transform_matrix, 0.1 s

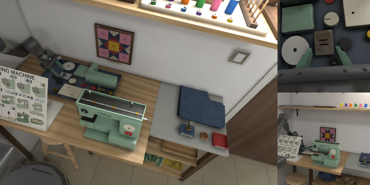R 702 -16 41, 4 -54 -84, -100 2 -6, 60. Base. Camera -12 -621 892, 64 5 -77, 22 -97 12
matrix: -0.050 -0.998 0.042 0.702 -0.842 0.019 -0.539 -0.016 0.537 -0.062 -0.841 0.041; gripper: 0.060
base: 0.000 0.000 0.000

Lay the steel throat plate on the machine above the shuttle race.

matrix: -0.050 -0.998 0.043 0.702 -0.842 0.019 -0.539 -0.017 0.537 -0.063 -0.841 0.026
